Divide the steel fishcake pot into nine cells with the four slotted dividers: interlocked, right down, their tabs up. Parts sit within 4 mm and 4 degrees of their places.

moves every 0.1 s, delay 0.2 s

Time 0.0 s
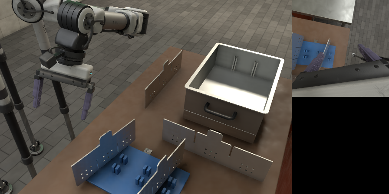C540 R449620376476590464403481515110e492603475

hold
B501502500
B505506500
B511513500
B517520500
B522526500
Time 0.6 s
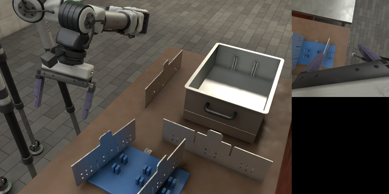C540 R450620377477590464403481515110e493603475

B526531500
B530536500
B533540500
B536543500
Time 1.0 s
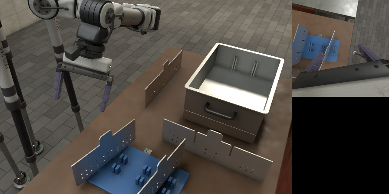C540 R461620385477590464403481515110e503603482

B538544500
B538545500
B537545501
B536543501
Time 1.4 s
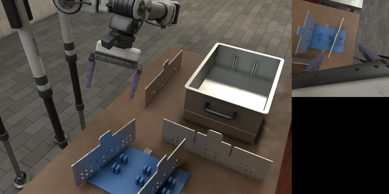C540 R480620398476590464403481515110e521603495

B534541500
B532537500
B528533500
B524528500
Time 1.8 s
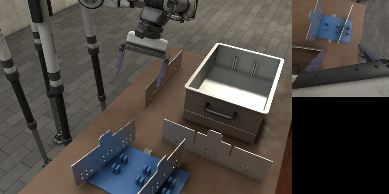C540 R498620411476590464403480515110e540603508

B518522500
B513516500
B507509500
hold
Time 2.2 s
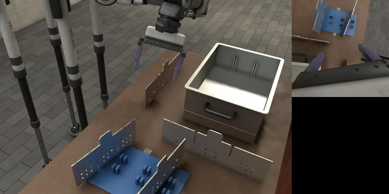C540 R510620419476590464403480515110e552603517

hold
hold
hold
hold
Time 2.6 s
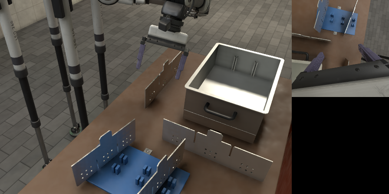C540 R511620420476590464403481515110e555603518

R504502496500499500460
R508504491500497500460
R514507484500491500460
R517508481499485500460
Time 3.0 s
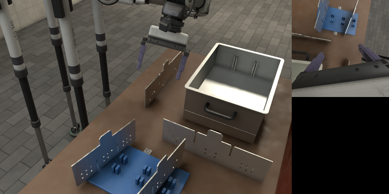C540 R512620419477590464403481514108e555603518

R517508481498481499460
R516507483498480499460
R515506484498479498500
R515506485497479498500
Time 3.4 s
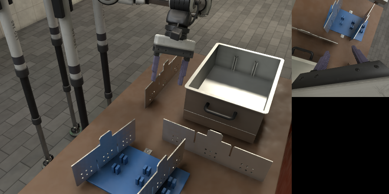C540 R518624412485590459402481494069e554602516

R515506485496480497500
R515507486496480496500
R515506486497480495500
R515506487497481495500
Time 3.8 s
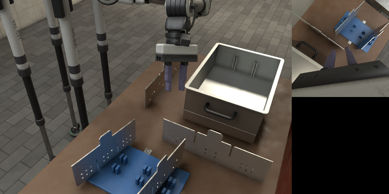C540 R524626406501589453407483467031e554601514

R515506487496481494500e497498486
R516507488496481493500e496500484
R514507488497481493500
R515506488497481492500
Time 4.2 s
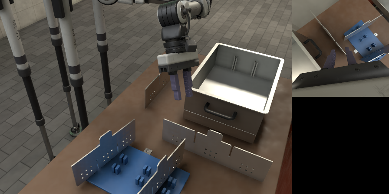C540 R531629401520585452418488444031e554599510

R514506489497481491500
R515507490498482491500
R516509489499482491500
R518511487499483491500
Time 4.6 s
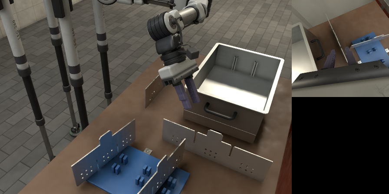C540 R537631396542580457434494425031e552598503

R516513487500488493500
R513513489500494496500
R508510493
R505506497
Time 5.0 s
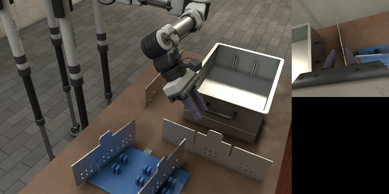C540 R543636391558575466450500413031e548597493

hold
hold
R500500500
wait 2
R503505497
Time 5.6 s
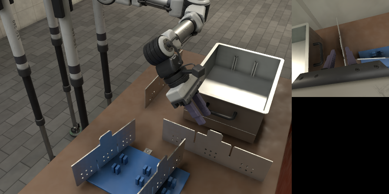C540 R545638390558574467450500413031e547599492

R506511494500500499500
R513522490501500499500
R518529487
R520531487
R518525488
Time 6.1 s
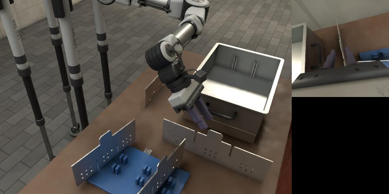C540 R547642388559574467450501413031e547600491

R513516492
R508510495
hold
hold
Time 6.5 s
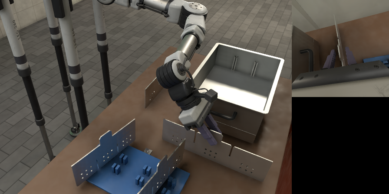C540 R555652383559574467451501413031e545605489

R500500500
hold
hold
R500500500501500500468
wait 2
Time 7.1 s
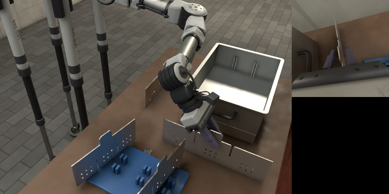C540 R555654383559574467450501413031e545605489

hold
hold
hold
hold
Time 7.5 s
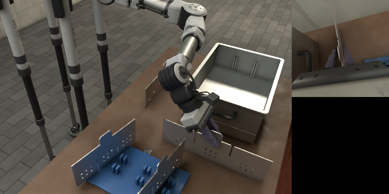C540 R555654383559574468450502413016e545605488

hold
R500497500
R500491500
R500478500
R500462500499500499500
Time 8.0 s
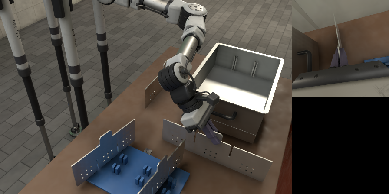C540 R555653383559574468450502413003e545605488

R499450501499502499500
R500441502499506499500
R501441503500511500500
R504448506500516500500
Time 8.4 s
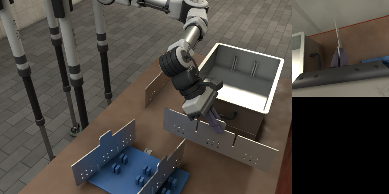C540 R555639383558574467449502414003e546599489

R505459509500519500500
R507465511500520500500
R508469513500520500500
R510472516500520500500
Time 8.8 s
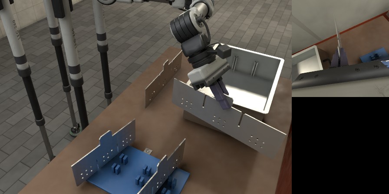C540 R557620385548575455430501428003e550590497

R511476520501520500500
R513479522501520500500
R514482523501520500500
R515485525500520500500
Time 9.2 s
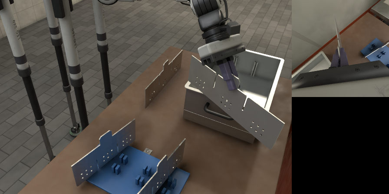C540 R561611392532576444413501451003e554588510

R515489526501520500500
R515492527501520500500
R515493527501520500500
R516495528501520500500
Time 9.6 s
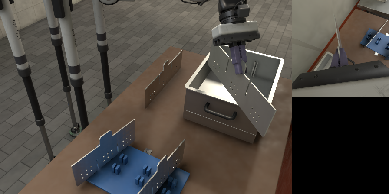C540 R567606401514577438402501479003e556590522

R516497528501520499500
R516498528501520499500
R516498529501519499500
R516498529501520500500
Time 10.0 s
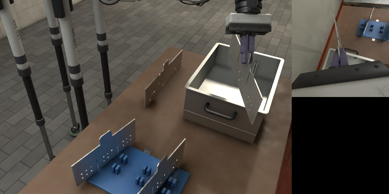C540 R573605412496578437400500508003e556594529

R517499531501520500500
R520499535501520499500
R524500539501516499500
R527501542500511499500
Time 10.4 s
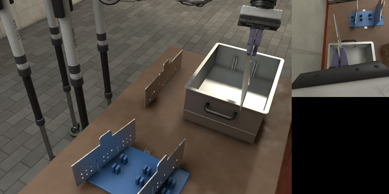C540 R579605424478579443407500536003e556596532

R524505537500506499500
R517509527
R510509515
R504507507
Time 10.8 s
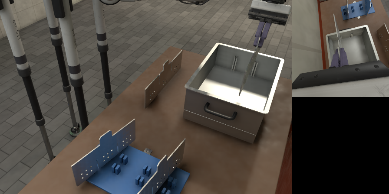C540 R589607439470579446413501549003e556596536

R501503502
hold
hold
hold
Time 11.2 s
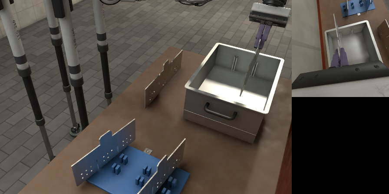C540 R591610442470579447413501549003e555598538

hold
hold
hold
R499497501
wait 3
R499502501500500501500
R499506501499500502500
R499511501
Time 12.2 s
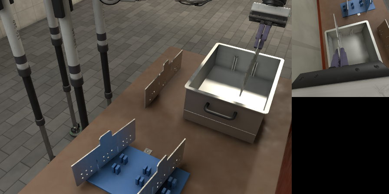C540 R591610442471579447413501549003e555598538

R500512500
R498510497
R496505494
R496504496498500501500
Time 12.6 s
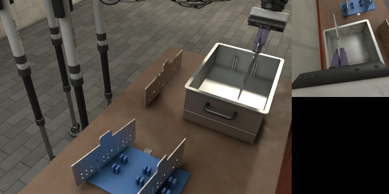C540 R590614442469578446413499549003e555601539

R498506500497500502500
R499509501496500502500
R499510501
R499512500498501501500e498513500
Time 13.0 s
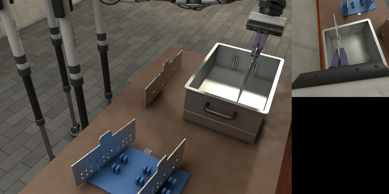C540 R590617441469577445413499549003e555603539

R499514500
R499516499
R499516499
R499519500499500501500
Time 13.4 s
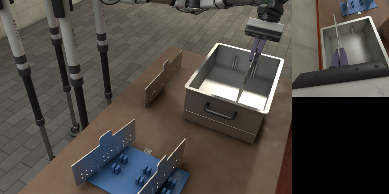C540 R590623441467576443413499549003e554608540

R500523501
R500526501
R500524501499500501500
R500520501
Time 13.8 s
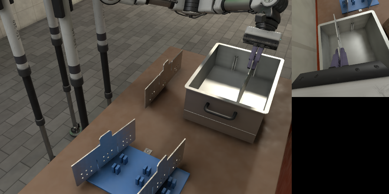C540 R590630442467575442413500549003e553613541

R500516501
R500510501
R500505501
R500501501
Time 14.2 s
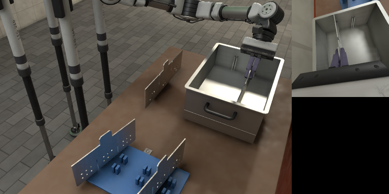C540 R590640442467574442413500549003e551618542

R500501501
hold
hold
R500501501501500500529
R500500501
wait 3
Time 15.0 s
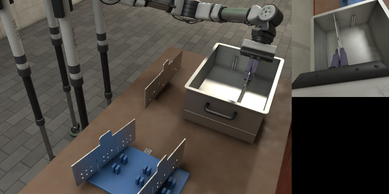C540 R590641442467574441413500549003e551619542

hold
R500500500500500500500
hold
hold
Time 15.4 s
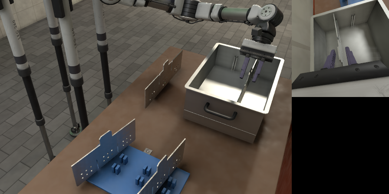C540 R590641442467574442413499549032e551618542

hold
hold
R500500499
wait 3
R501495502
R502489504
R505476508
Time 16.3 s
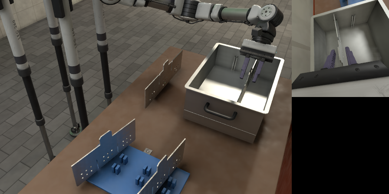C540 R590641442467574442413499549032e551618542

R503468513
R491466521
R476473528
R462485531501500499500
